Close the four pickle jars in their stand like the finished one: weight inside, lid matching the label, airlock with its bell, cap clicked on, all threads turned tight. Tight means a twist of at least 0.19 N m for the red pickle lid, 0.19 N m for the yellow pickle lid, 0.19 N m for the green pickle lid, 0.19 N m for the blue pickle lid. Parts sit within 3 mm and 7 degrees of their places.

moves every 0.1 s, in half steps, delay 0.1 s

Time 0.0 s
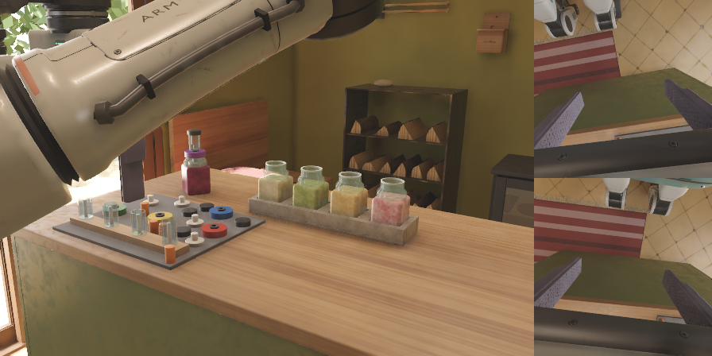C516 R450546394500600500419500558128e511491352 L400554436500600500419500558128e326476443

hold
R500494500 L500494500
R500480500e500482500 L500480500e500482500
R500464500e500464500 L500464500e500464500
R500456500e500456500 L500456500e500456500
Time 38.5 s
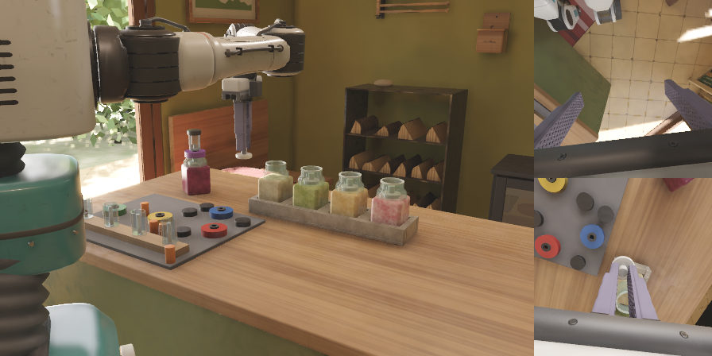C516 R486571567500600500538500592014e507510495 L333543458500600500406500465128e285464400

R583486494
R563492497
R535498498
hold
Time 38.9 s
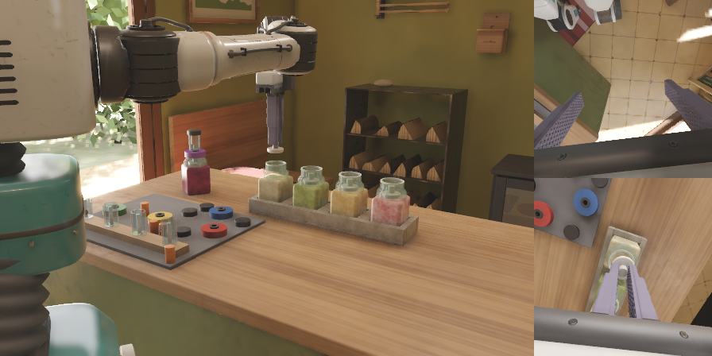C516 R505568566500600500538500592014e511509492 L333543458500600500406500465128e285464400

hold
hold
R490520498
R482538496
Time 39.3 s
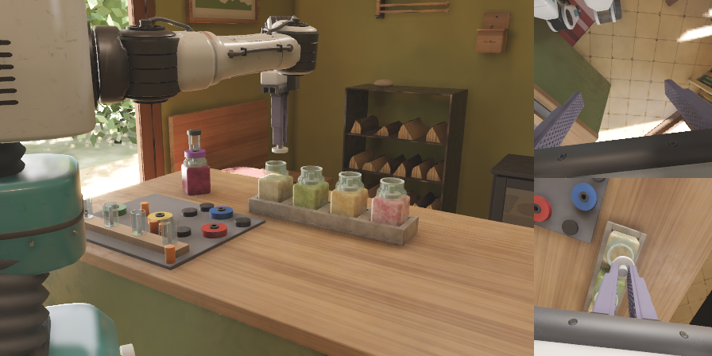C516 R506568566500600500538500592014e511509491 L333543458500600500406500465128e285464400

R486544497e506506494 Le500500500
R496540499
R500534500
R501530498
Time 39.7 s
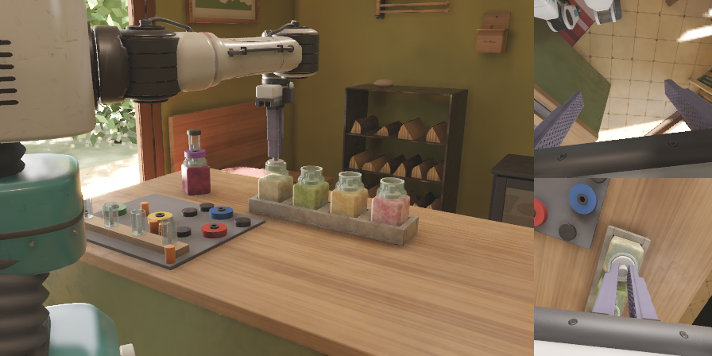C516 R503578565500600500538500592014e512511491 L333543458500600500406500465128e285464400

R500522500
R500516500
R500508500502498501500
hold
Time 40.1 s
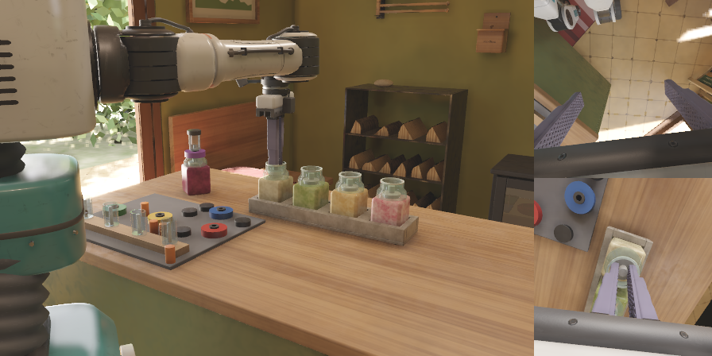C516 R503582565500600500538500592014e512513491 L333543458500600500406500465128e285464400

R500500500500500500500
hold
R500500500
R500500500500500500510
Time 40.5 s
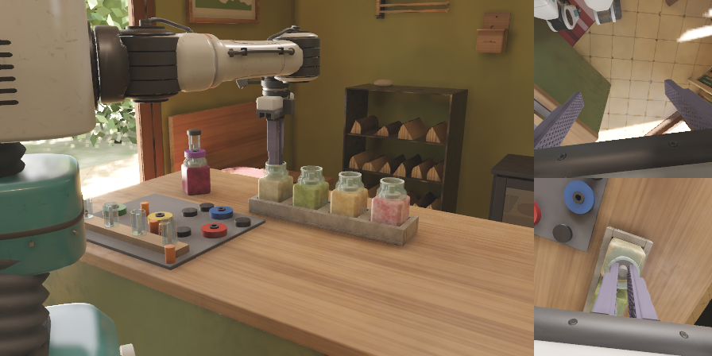C516 R503582565500600500538500593014e512513490 L333543458500600500406500465128e285464400

R500500500500500500504
hold
hold
hold
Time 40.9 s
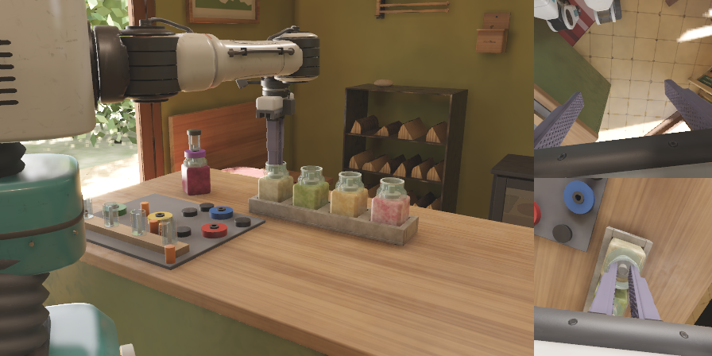C516 R503582565500600500538500593018e512513490 L333543458500600500406500465128e285464400

R500500500500500500494
hold
R500496500
R498478495
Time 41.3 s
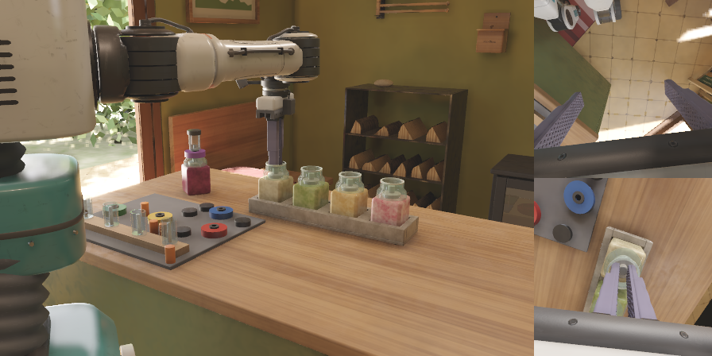C516 R503582565500600500538500593012e512513490 L333543458500600500406500465128e285464400

R491460488500498500540
R471458464500494500540
R450470437500492500540
R441492423500492500540
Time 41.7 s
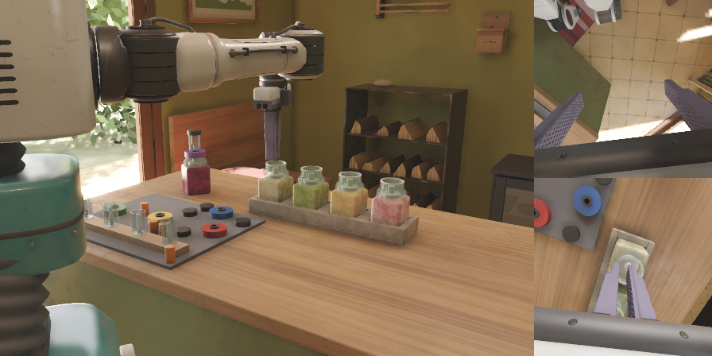C516 R500576562500600500536500593012e515511487 L333543458500600500406500465128e285464400

R438512420499492502540
R438530420497492501540
R439540422497490501540
R443550424497490501534
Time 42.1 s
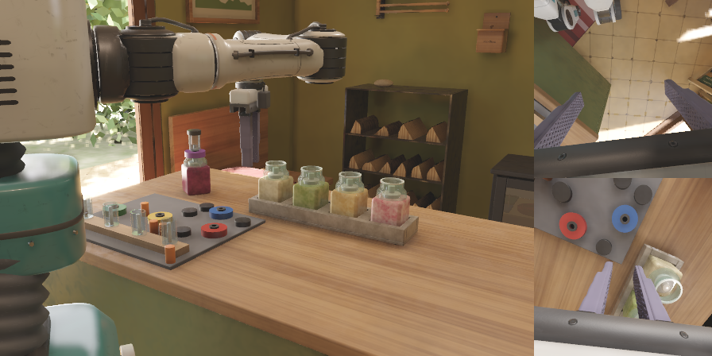C516 R487577545501600501530499595044e523512478 L333543458500600500406500465128e285464400

R445558429497490501500
R449564435499492502500
R455568443499492502500
R466562454497492501500
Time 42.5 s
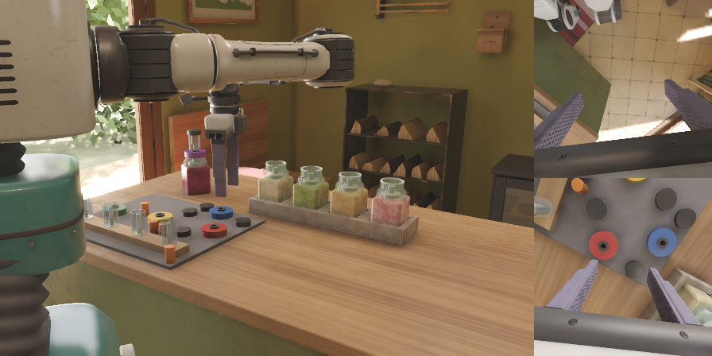C516 R475589529501600501523499597078e525514474 L333543458500600500406500465128e285464400

R476548468499494502500
R486526484
R495508496
hold
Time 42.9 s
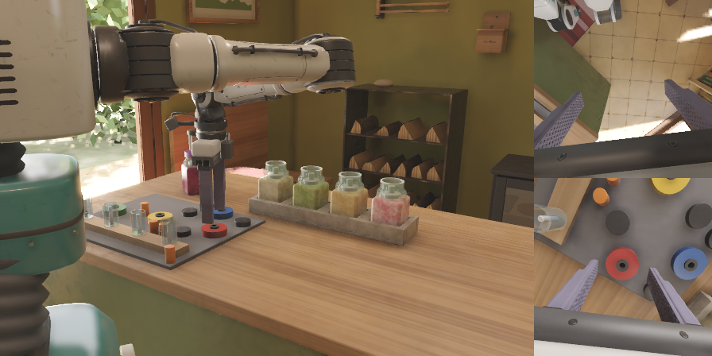C516 R469600522500600501519499598078e525515474 L333543458500600500406500465128e285464400

hold
R500516500
R501532498
R500538500
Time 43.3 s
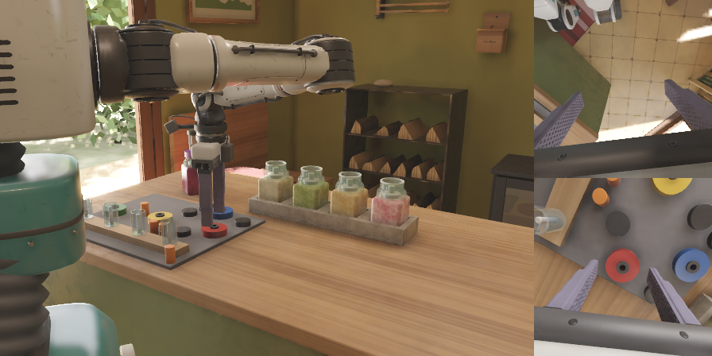C516 R469602522500600500519500598078e525516474 L333543458500600500406500465128e285464400

R500534500
R500524500
R500514500
R500506500
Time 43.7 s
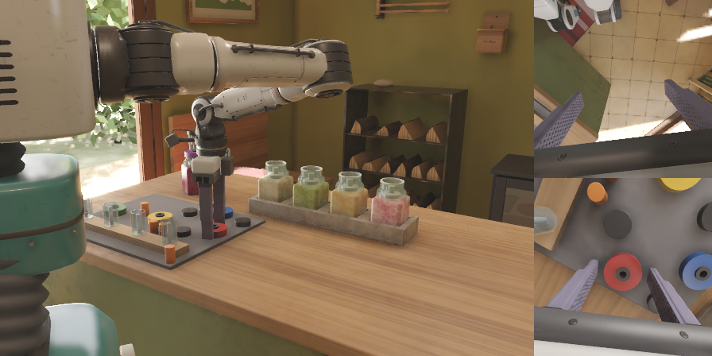C516 R469609522500600500519500598078e524517476 L333543458500600500406500465128e285464400

hold
hold
R500500500498500499472
hold
hold
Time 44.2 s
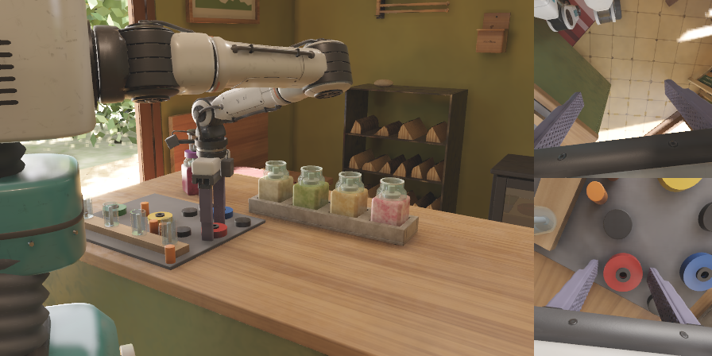C516 R469609522500600500519500598078e524517476 L333543458500600500406500465128e285464400

hold
hold
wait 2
R500500500500498500504
hold
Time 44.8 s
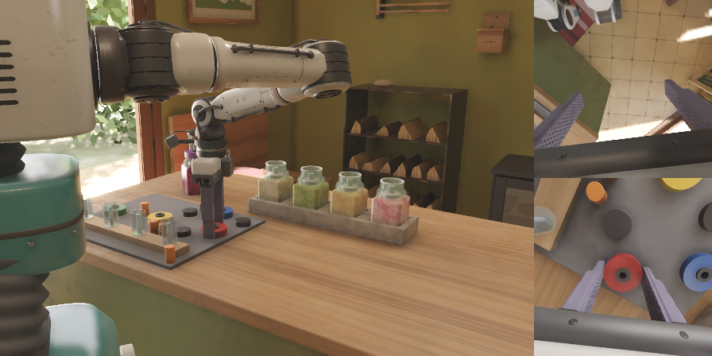C516 R469609522500600500519500598057e524517476 L333543458500600500406500465128e285464400

hold
hold
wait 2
R515482501
R532462501
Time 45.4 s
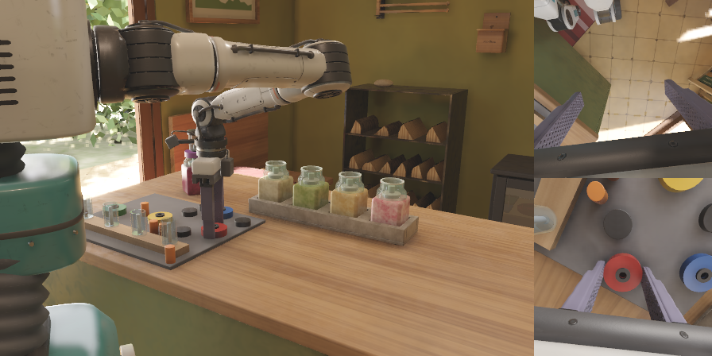C516 R469609522500600499518501598057e524517476 L333543458500600500406500465128e285464400

R557450501502498501500
R580446501
R592446504500498500500
R596448505498496499500
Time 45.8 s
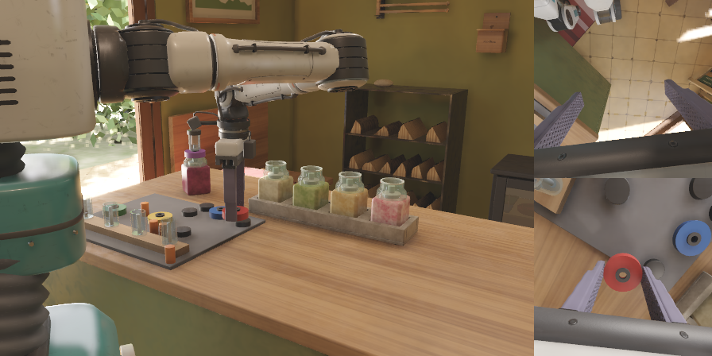C516 R483598522500600501517499599057e529514466 L333543458500600500406500465128e285464400

R599450504e518498449 Le500500500
R600452505501496498500e515504452
R600456505
R600458505499498497500
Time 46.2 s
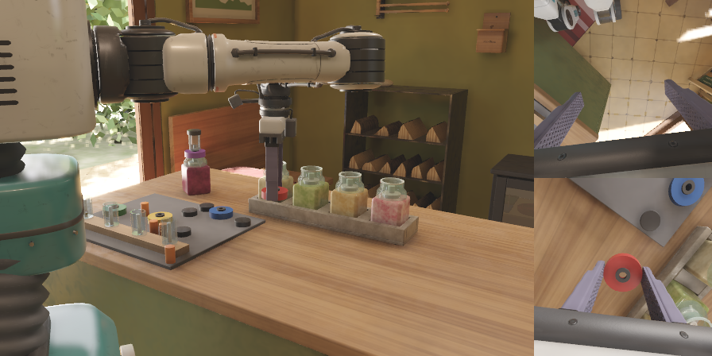C516 R505587523499600501514499599057e534513454 L333543458500600500406500465128e285464400

R602460505498496499500
R602462505
R603464503501496498500
R605466504
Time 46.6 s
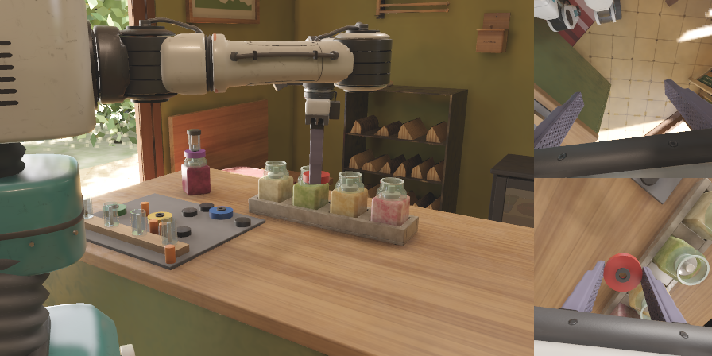C516 R528578524499600500512500599057e535512449 L333543458500600500406500465128e285464400

R605468504501496498500e500502511
R604472506e497504520
R606476507501496498500e493502531
R604480506
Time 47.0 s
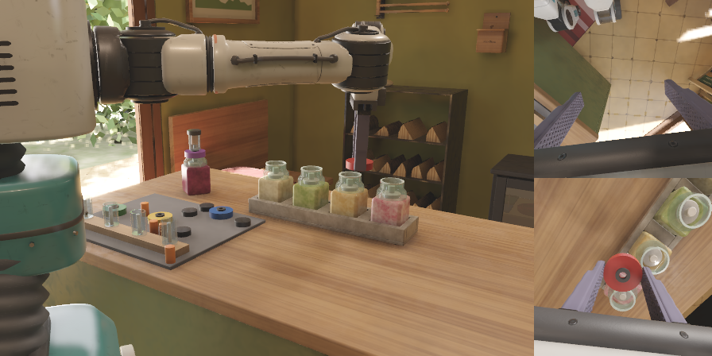C516 R551571524499600500509500600057e534512451 L333543458500600500406500465128e285465400

R587488506499498496500
R566496505499498496500
R537498503
hold
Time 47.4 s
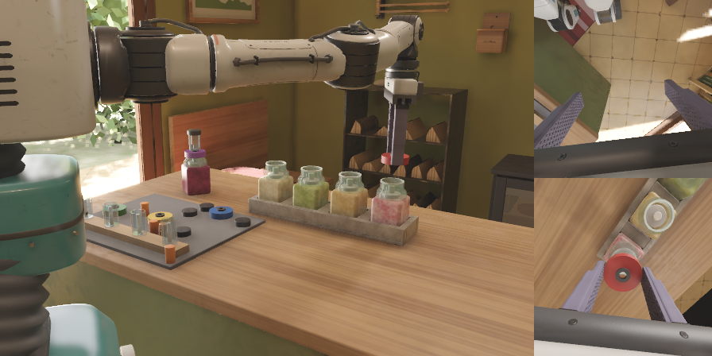C516 R568569525499600500507500600057e532512460 L333543458500600500406500465128e285465400

R501500503
hold
R497504501501500498500
R489516502499500491500
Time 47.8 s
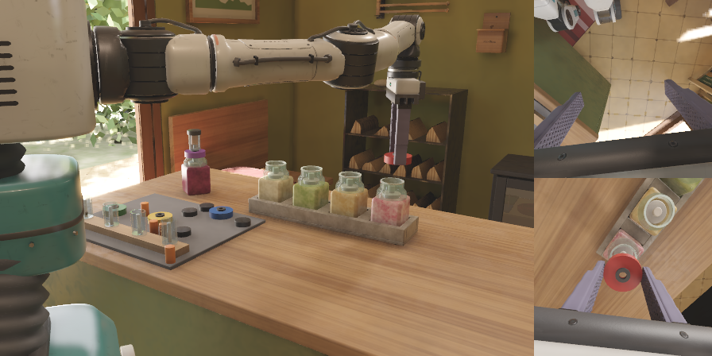C516 R569569525500600500507500600057e531512461 L333543458500600500406500465128e285465400

R478532503498500482500
R480538503499500478500
R489536500499500480500
R496528499500500489500
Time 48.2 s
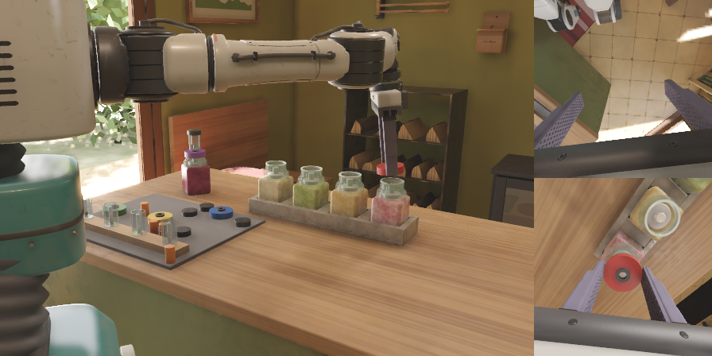C516 R565577526516599499507500600057e534512454 L333543458500600500406500465128e285465400

R500518500
R503508499500500500500
R504504499
R506502500
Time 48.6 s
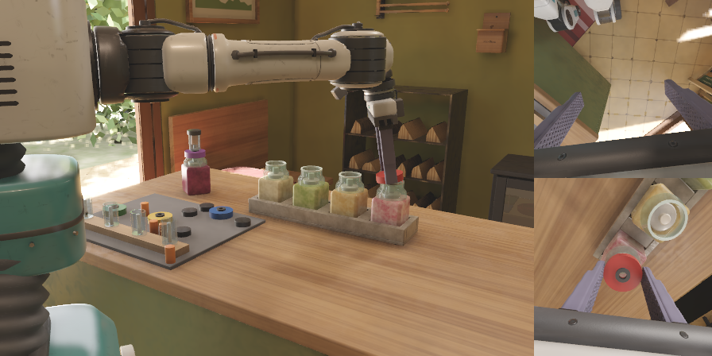C516 R565579525517599499507500600057e534512454 L333543458500600500406500465128e285465400

R506502500501500504500
R504506499502500518500
R500508500501500526500
R499510502501500522500
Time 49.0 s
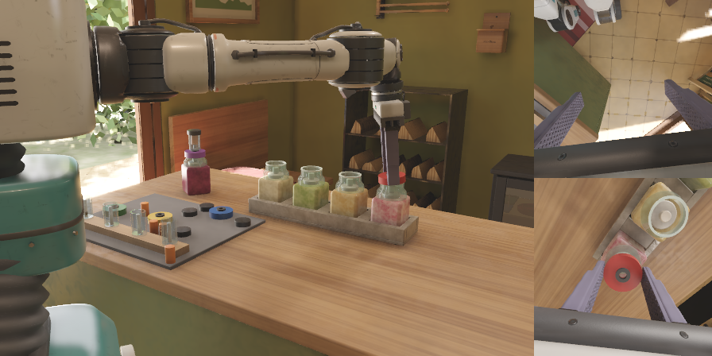C516 R566580525508600499507500600057e533512455 L333543458500600500406500465128e285465400

R499508502502500511500
hold
R499502502
hold
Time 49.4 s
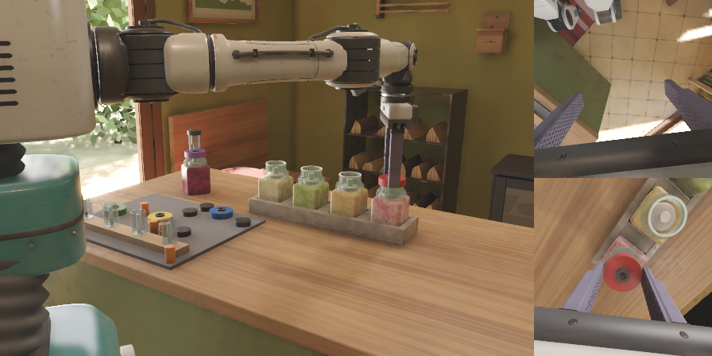C516 R566581525501600500507500600057e532512458 L333543458500600500406500465128e285465400

hold
R497502501502546501500
R497502501502592501500
R499504502502608501500
R499504502501608503500
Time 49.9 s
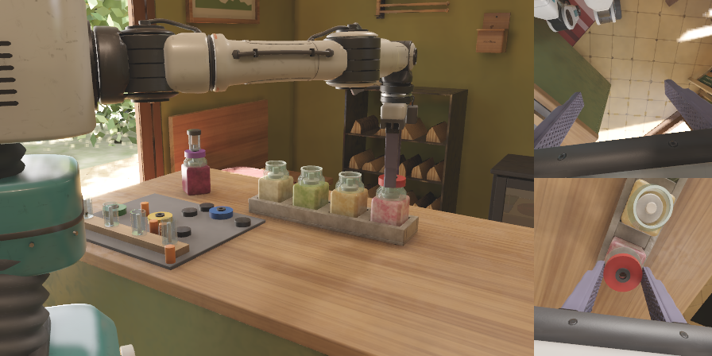C516 R566581525501600500540500592057e532512458 L333543458500600500406500465128e285465400

R497504501502610501500
R497504501500610500500
R498504499500610500500
R498504499500610500500e501506496 Le499500502
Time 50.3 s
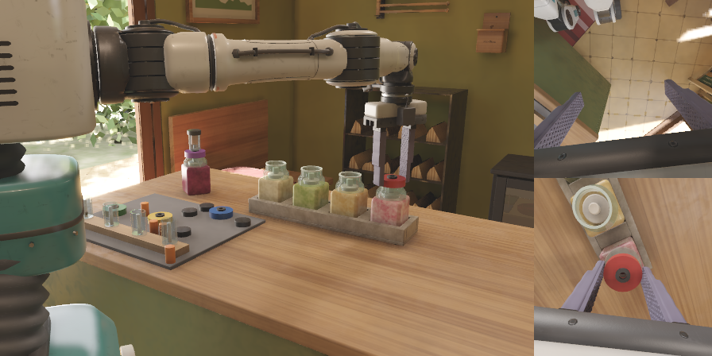C516 R567582526500600500594500533057e532512459 L333543458500600500406500465128e285465400

R498504499500610500500
R497504501500610500500
R496504501500610500500
R496504501500610500500
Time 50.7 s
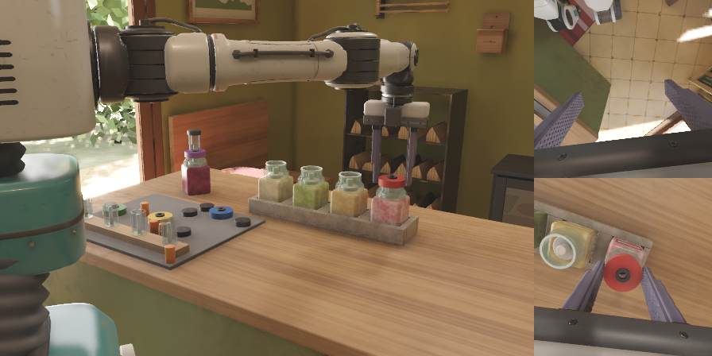C516 R567582525500600500588500453057e532512459 L333543458500600500406500465128e285465401

R496504501500610500500
R496504501500610500500
R496504501499610502500
R496504501501610503500
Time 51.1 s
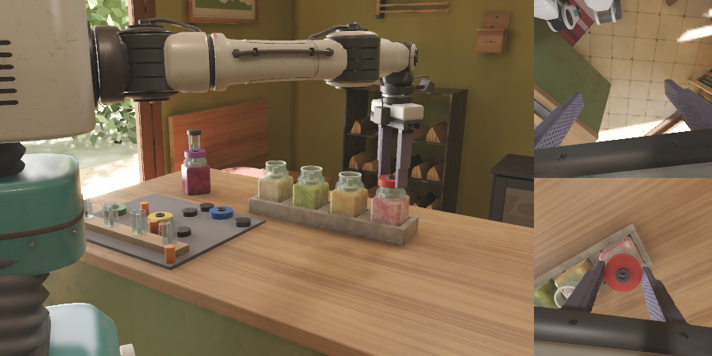C516 R567582525501600500525500403057e532512458 L333543458500600500406500465128e285465401

R495504502500610500500
R495504502500610500500e502504501
R495504502501608503500
R495504502501608503500
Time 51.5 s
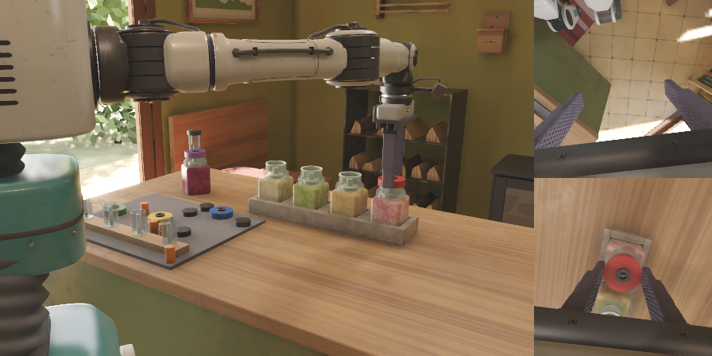C516 R567582525501600500446500416057e532512459 L333543458500600500406500465128e285465400

R495504502502610501500
R497504503499602502510
R497504503499564502500
R497504503502524501500
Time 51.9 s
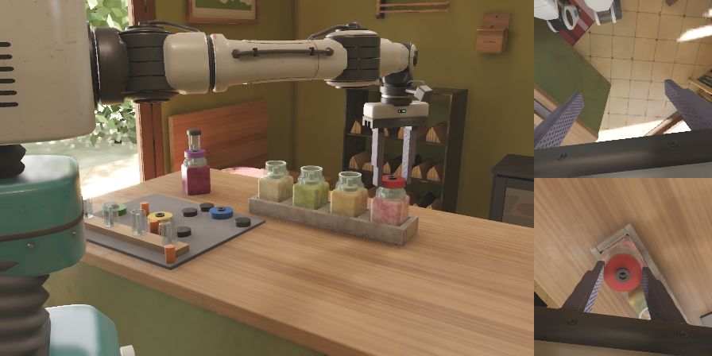C516 R567582525500600500402500480057e532512459 L333542458500600500406500465128e285465400

hold
R500502500
hold
R500498500500492500500
